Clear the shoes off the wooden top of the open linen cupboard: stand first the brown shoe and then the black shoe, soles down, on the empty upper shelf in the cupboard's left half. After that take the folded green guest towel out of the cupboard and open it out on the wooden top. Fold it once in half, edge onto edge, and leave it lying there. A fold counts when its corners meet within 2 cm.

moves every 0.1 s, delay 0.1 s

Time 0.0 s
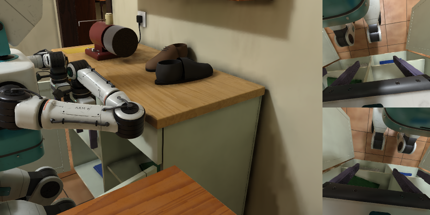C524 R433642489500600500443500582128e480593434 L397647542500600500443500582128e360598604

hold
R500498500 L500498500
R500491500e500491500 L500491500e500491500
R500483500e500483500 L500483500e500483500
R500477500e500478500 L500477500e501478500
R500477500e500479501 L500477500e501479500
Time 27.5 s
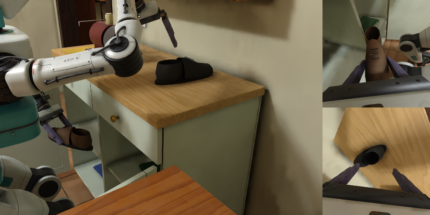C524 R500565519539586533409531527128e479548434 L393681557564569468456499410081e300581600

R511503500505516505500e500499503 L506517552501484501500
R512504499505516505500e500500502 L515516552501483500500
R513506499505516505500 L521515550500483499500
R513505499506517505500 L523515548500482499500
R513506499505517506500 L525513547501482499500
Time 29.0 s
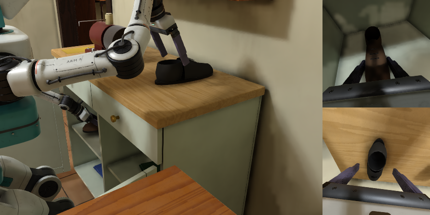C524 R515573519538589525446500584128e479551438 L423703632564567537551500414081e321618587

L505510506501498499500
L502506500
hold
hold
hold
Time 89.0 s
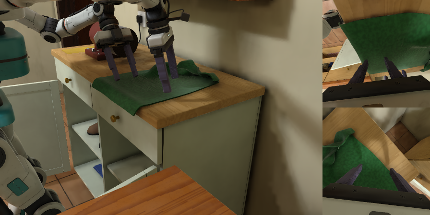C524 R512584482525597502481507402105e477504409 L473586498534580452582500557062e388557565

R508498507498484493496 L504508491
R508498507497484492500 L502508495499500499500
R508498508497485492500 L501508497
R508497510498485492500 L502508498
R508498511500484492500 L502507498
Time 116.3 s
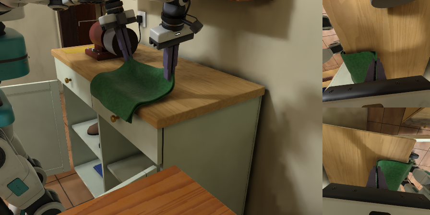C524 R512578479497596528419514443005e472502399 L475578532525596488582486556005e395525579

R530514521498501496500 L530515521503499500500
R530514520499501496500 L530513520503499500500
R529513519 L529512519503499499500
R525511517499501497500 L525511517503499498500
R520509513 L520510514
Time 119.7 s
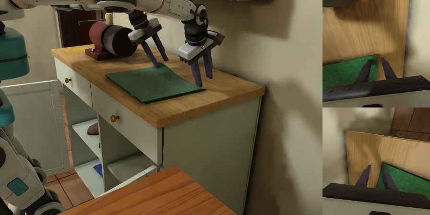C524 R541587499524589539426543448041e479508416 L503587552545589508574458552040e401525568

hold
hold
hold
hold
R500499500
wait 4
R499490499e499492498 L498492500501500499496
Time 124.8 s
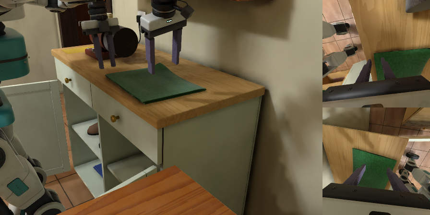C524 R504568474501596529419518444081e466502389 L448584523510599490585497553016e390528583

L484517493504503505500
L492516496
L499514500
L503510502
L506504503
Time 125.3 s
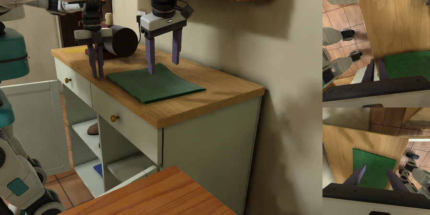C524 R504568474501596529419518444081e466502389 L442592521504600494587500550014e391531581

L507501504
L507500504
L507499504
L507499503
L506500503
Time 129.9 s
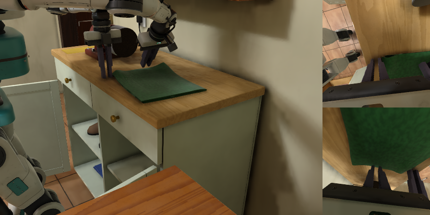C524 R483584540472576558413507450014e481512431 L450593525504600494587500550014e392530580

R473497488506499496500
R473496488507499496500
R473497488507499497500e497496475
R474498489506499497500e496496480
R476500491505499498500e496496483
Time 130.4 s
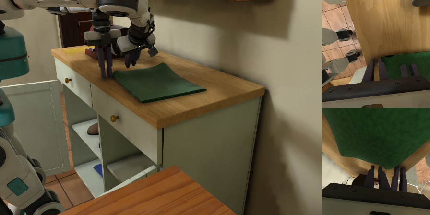C524 R469582533477570567415519451014e479510417 L450593524504600494587500550014e392530580

R480504493504499499500
R487508497503500499500
R492510500
R497510501
R500510502
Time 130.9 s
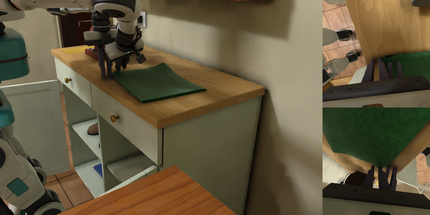C524 R462586531478568570415523452014e478511415 L450593525504600494587500550014e392530580

R502508502
R502507502
R502505501
hold
R501502499499500500500
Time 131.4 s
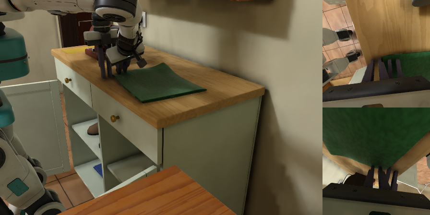C524 R463589532478567571415523452014e479513416 L450593524504600494587499550014e392530580

hold
hold
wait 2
R502495499
R505487496499500500509
R513482485496500499500
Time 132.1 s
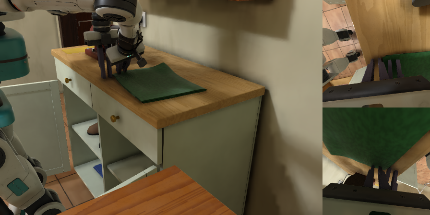C524 R463587532478568570415522452014e478512415 L450593525504600494587500550014e392530580

R519480474494500498520e494485480 Le500499500
R523481467492500498500e492485477
R524483464491499498511e491487477
R524484462491499497500
R523483460491500497511
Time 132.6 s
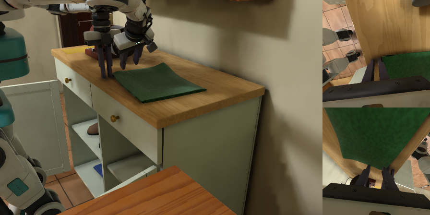C524 R475577516480577561416519449045e474505402 L450593525504600494587500550014e392530580

R522483457491500496500
R521483456492500496511
R520483455492499496500
R520483455492499495509e486495480
R518484458492500495500
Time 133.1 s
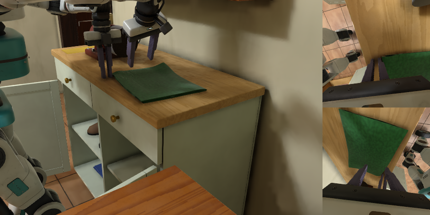C524 R487567492487587548418518445076e466503389 L450593525504600494587500550014e392530580

R516486463493500496504
R513490472495500497500
R509494482496500498500
R504497492
R501499498
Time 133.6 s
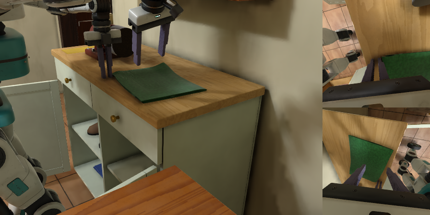C524 R493561476492591540419518444080e462503384 L450593525504600494587500550014e392530580

hold
hold
L498499499
L496499498
L496499498
L496500498
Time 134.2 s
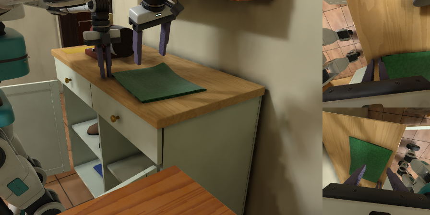C524 R494561476492592540419517444080e462503384 L449593524504600494587499550014e392530580

L496500498
L496499498
hold
hold
hold
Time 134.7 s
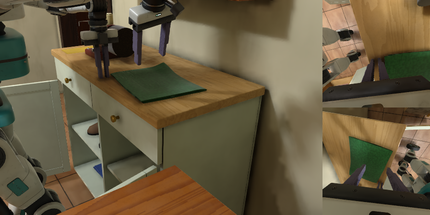C524 R493561476492592540419517444080e462503384 L447592523504600494587499550014e392530581

L498491499
L496480498500500500514
L495472499499499498500
L494468500497498496538
L493464502495497494500e488486517
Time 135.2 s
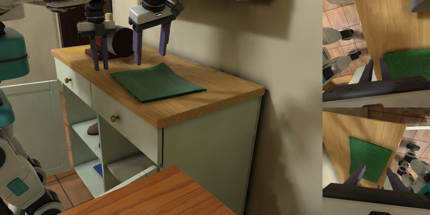C524 R494561476492592540419517444080e462503384 L445581523508599492586498551046e390526583

L492463503494497493526
L493465503494497493500
L493470502494497495508
L495477502495498496500
L497485502497499497500
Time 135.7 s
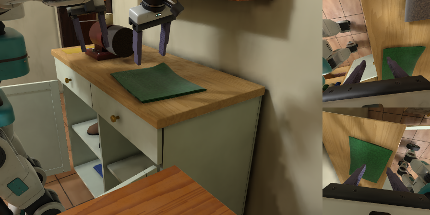C524 R493561476492591540419517444080e462503384 L441563524520596482582493556080e383521592

L499493501
hold
hold
hold
hold
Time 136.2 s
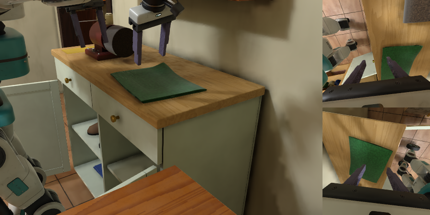C524 R493561476492592540419517444080e462503384 L441561524521596481582493557080e382521592

L500500500
hold
hold
hold
hold
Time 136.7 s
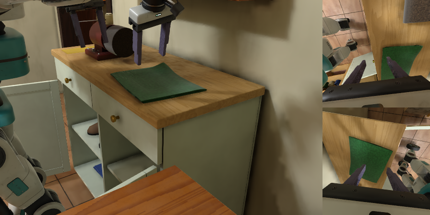C524 R494561476492592540419517444080e462503384 L441561524521596481582493557080e382521592

done
